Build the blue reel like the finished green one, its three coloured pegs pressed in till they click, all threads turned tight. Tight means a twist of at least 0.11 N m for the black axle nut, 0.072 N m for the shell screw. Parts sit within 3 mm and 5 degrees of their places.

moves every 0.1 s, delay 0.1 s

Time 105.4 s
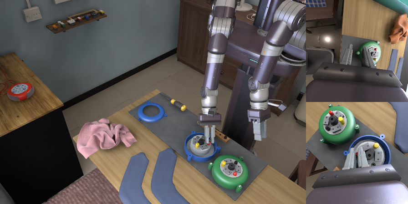C542 R570727435503580440400500495012e575617497 L619706424512585449425475439029e623588462

hold
R500499501
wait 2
R500502501
R500505501
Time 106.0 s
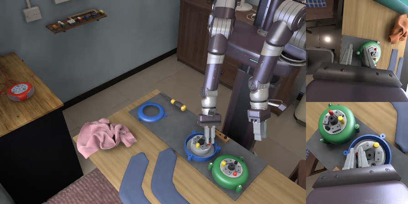C542 R570727435504580440400500495012e575618497 L619706424512585449425475439029e623588462

R500507501
R500510502
R501510502
R501509502502500500500
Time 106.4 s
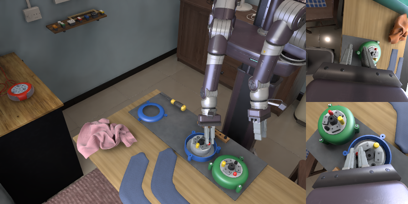C542 R570728435503579439400500495013e575619497 L619705425512585449425474439029e623588462

R501504502
R501499502
R501498502501502500500
R500498501500504500500
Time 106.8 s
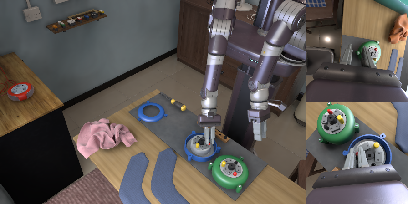C542 R570728435503580440400500495012e575618497 L619706424512585449425475439029e623588462

R500498500500503500500
hold
hold
hold
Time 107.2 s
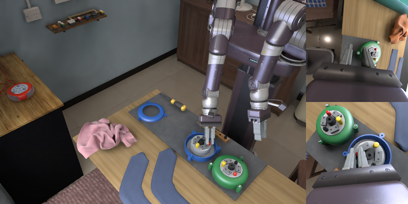C542 R570728435501580441400500498012e576618497 L619706424512585449425475439029e623588462

R501500501500500500510
R501499502500500500507
R500499502
hold
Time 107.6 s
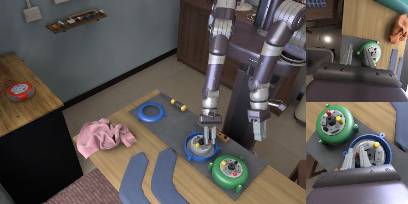C542 R570728435501580441400500498019e576618497 L619706424512585449425475439029e623588462

R500494500
R500484500
R502483501504499498481
R503493503513496495500
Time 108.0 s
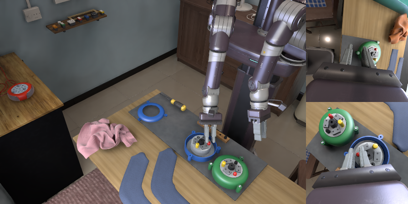C542 R570723435502582443400501498000e576613496 L619706424512585449425475439029e623588462

R502499504518494494500
R501501504517495496500
R501500504514496497500
R502500504512496497500
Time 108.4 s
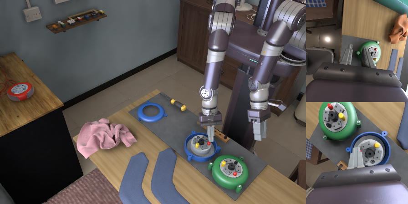C542 R570723435511592462401508492000e572607485 L619706424512585449425475439029e623588462

R503499503511496497500
R502499504512496498500
R500499504513495501500
R498499503514493505500
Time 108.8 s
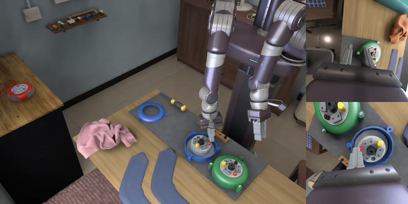C542 R571724437516597483402513487000e570606478 L619706424512585449425475439029e623588462

R496499502513493508500
R495499502510495511500
R496498501506496511500
R498499500503497507500
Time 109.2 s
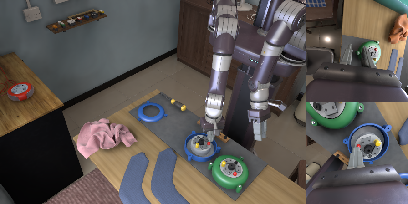C542 R570724437504600499402504481000e574608476 L619706424512585449425475439029e623588462

hold
hold
hold
R500501500499500501500
R500504499
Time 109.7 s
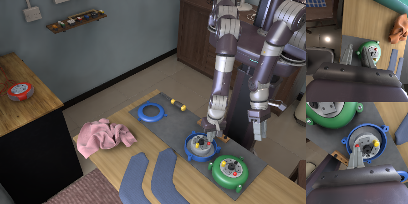C542 R570724437500600500402500479000e577609476 L619706424512585449425475439029e623588462

R500506499
R500506500
R500506501
R500507502
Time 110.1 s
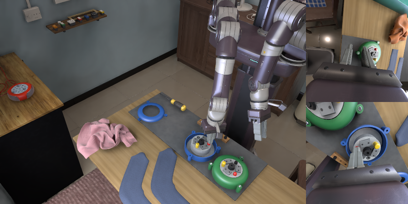C542 R570727436499600500402499479000e577613476 L619706424512585449425475439029e623588462

R500508501
R500510502
R500510502
R500509502
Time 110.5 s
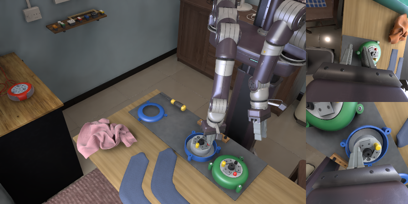C542 R570728436499600499402499479000e577614476 L619705425512585449425474439029e623588462

R500502502
R500496502
R500494501
hold
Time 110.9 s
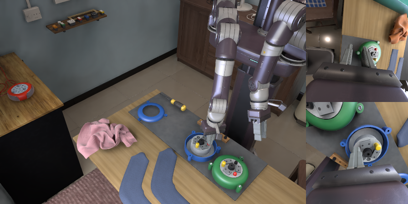C542 R569727436499600500402499479000e577612476 L619706424512585450425475439029e623588462

hold
hold
R500494501
R500491501
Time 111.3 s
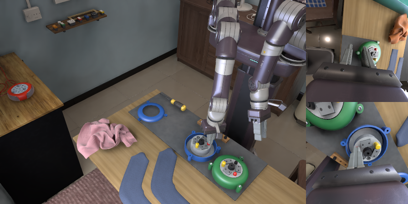C542 R570727436499600500402499479000e577611476 L619706424512585449425475439029e623588462

R500493501
hold
R500498502499500500526
R506496505495498497500
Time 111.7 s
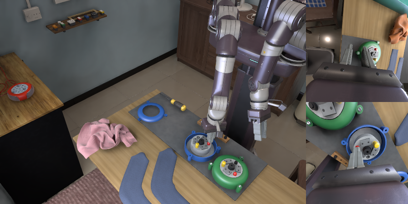C542 R570724436499600500402499479000e577609476 L619706424512585449425475439029e623588462

R513494509490495494500
R516492511488494493500
R515493511488495494500
R511497510490496496500
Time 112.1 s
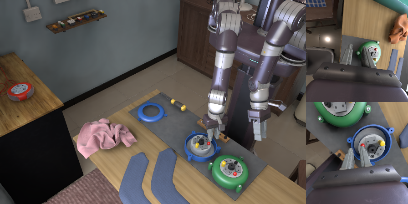C542 R575722440508599485404504472026e576601477 L619706424512585449425475439029e623588462

R508500509491496497500
R509501509491496497500
R511501510491496497500
R512502511491496496500
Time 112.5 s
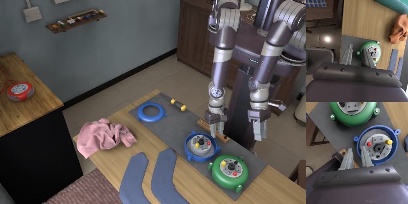C542 R579722443513595473406503466026e576602484 L619706424512585449425475439029e623588462

R511502511491496496500
R515504515488495496500
R523507521483493494500
R524508522482493495500
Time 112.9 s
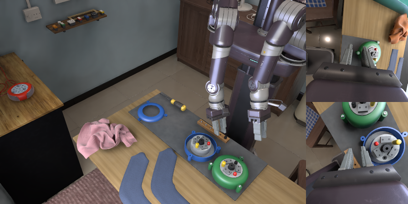C542 R586723448522588458409503459026e578608497 L619706424512585449425475439029e623588462

R518508518487496497500
R511507513493498498500
R505504507
hold
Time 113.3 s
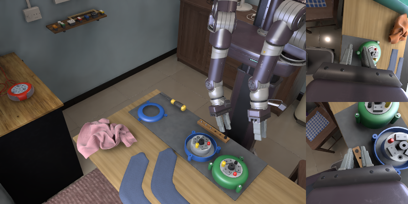C542 R592726454528579445412499453026e579614503 L619706424512585449425475439029e623588462

hold
hold
hold
R501500501
R502502500
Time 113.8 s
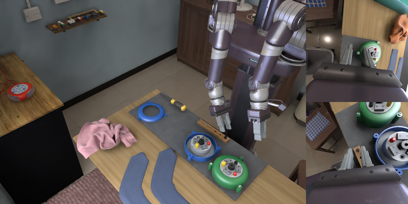C542 R592727454528579445412499453026e579614502 L619706424512585449425475439029e623588462

R502503499
R502503498
R502503498
R502504498
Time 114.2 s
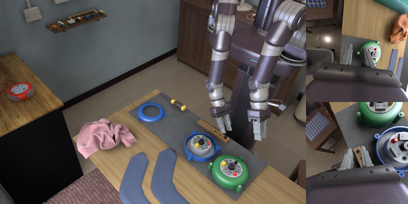C542 R593728453528579445412499453026e580615502 L619706424512585449425475439029e623588462

R502504499501500500500
R502503499
R502503498
R502504498
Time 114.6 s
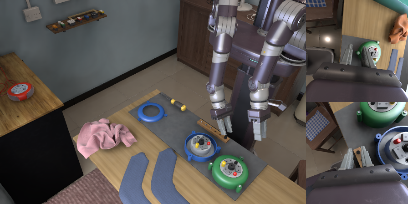C542 R594730452528579446412500453026e581618501 L619706424512585449425475439029e623588462

R502504499
R502504500
R501504500
R501504500
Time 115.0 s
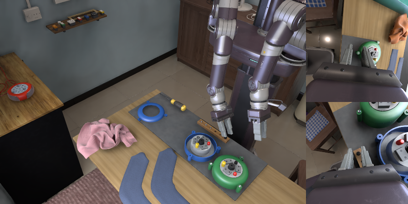C542 R595733451528579446412500453026e581620500 L619706424512585449425475439029e623588462

R501504500
R501505500
R501504500
R500502500
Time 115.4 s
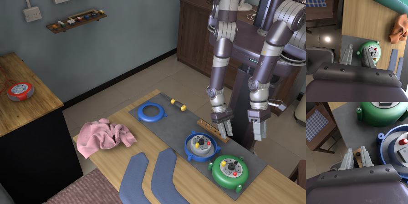C542 R595735450529579446412500453026e581622500 L619706424512585449425475439029e623588462

hold
hold
hold
R501499501500500499481
hold
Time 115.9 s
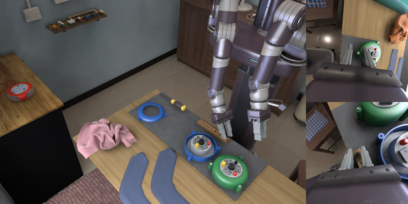C542 R595735450529579446412500453013e581623500 L619706424512585449425475439029e623588462

hold
hold
R500494502
R500481502
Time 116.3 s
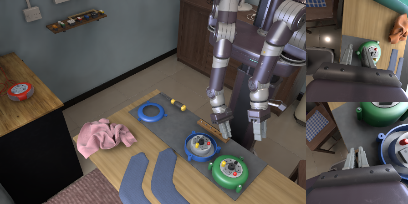C542 R595735450529579446412501453013e581623500 L619706424512585449425475439029e623588462

R498471501500501500500
R492469500500502500500
R482470498500503500500
R467475495500505500500
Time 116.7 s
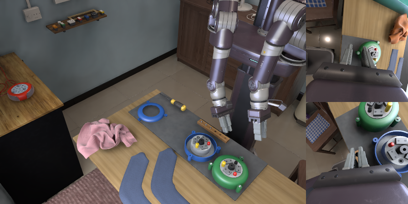C542 R592723450528579445411500455012e580613501 L619706424512585449425475439029e623588462

R456482493500507500500
R451490492500508500500
R452498493500508500500
R458505494500507500500
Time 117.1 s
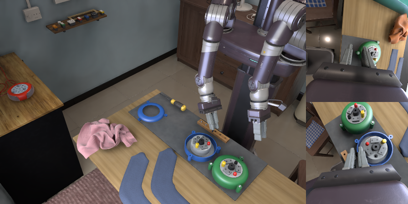C542 R570717447522579442406501466012e567606502 L619706424512585449425475439029e623588462

R467508495500505501500
R477509497499503501500
R487508499
hold
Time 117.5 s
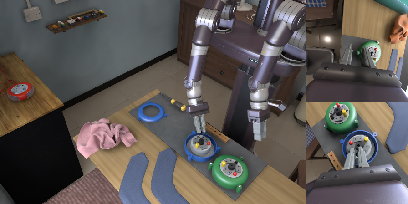C542 R559721445519578441404501471012e561611502 L619706424512585449425475439029e623588462

hold
R501499501
hold
R500501501
R500503501
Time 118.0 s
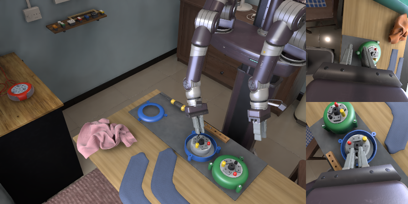C542 R559721445518579441404500471012e561612502 L619706424512585449425475439029e623588462

R500504501
R501504501
R501503501
R500503502
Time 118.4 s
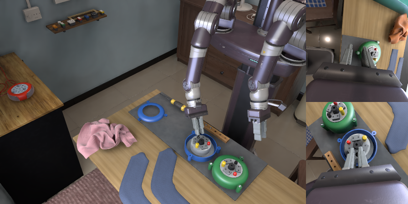C542 R559723445519579441404501471012e561614501 L619706424512585449425475439029e623588462

R500502501500501500500
R500501501
R501502501
R501502501
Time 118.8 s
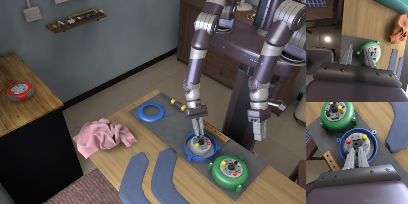C542 R559725445518579441404501471012e561615501 L619706424512585449425475439029e623588462

R500502501
R500502501
R500503501
R501504501
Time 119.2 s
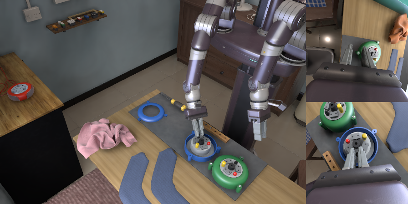C542 R559726445518579441404501471013e561616501 L619706424512585449425475439029e623588462

R501503501
hold
R500500501
hold
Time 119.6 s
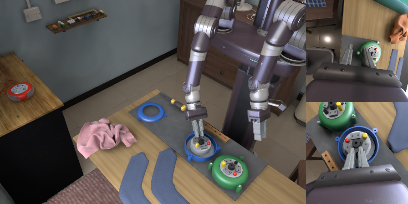C542 R559727445518579441404501471012e561617501 L619706424512585449425475439029e623588462

hold
hold
R500499501500498500500
R500499501500497500500
hold
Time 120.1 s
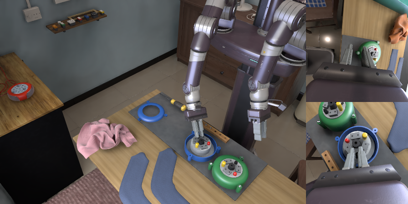C542 R559727445519579441405501470012e560617501 L619706424512585449425475439029e623588462

hold
R500499501500500500510
R500499501500500500507
hold
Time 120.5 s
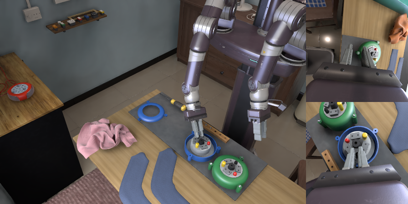C542 R559727445520579441405501469022e560617501 L619706424512585449425475439029e623588462

hold
R501498501
R501489501
R501482501502500501481
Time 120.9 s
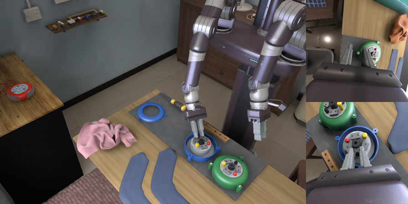C542 R559727445520579442405501469019e560615501 L619706424512585449425475439029e623588462

R501488502514499504500
R500498503524499507500
R499501503521500508500
R499500502515500506500
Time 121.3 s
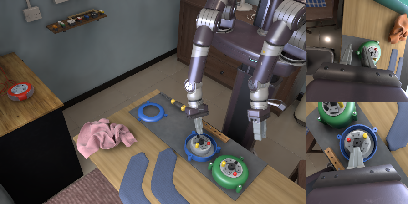C542 R559723446516589458405502468000e562608495 L619705425512585449425475439029e623588462

R500500502512500504500
R500500503511500504500
R500500503510500503500
R501499502510500503500
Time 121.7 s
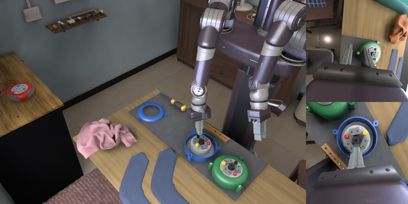C542 R559723446508597478405501469000e563602481 L619706424512585449425475439029e623588462

R501499501510500503500
R499499501513500505500
R497499502513500506500
R496498501508500505500
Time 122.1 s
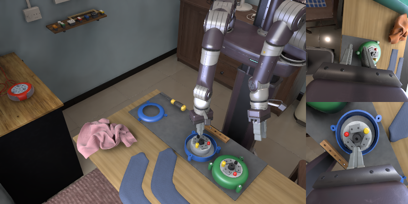C542 R559724447503600496405501468000e567604479 L619706424512585449425475439029e623588462

R498498500
hold
hold
hold
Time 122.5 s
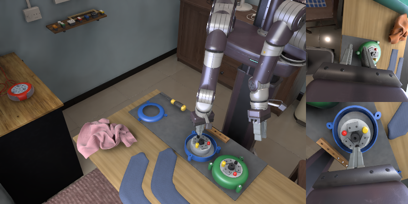C542 R558724447500600501405500468000e568605478 L619706424512585449425475439029e623588462

R500502500499500500500
R501505500
R501506500
R500506501
